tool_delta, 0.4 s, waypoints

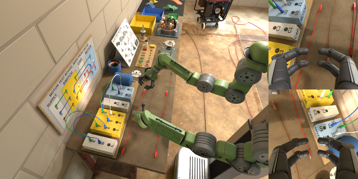R 55 898 795, -52 83 -22, -78 -35 53, 21, tips 18 -19 131, 18 18 130, -18 18 130, -18 -19 130. L 27 953 572, -9 82 56, 99 14 -5, 21, tips 18 19 131, 18 -19 130, -18 -19 130, -18 18 131. Base. Camera 1042, -1 76 65, 100 1 0

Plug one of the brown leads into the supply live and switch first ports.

R466464482533467478499t500500500i500500500m500500500r500500500 L483547528489452512500t500501500i500500500m500500500r500500500 B500500500
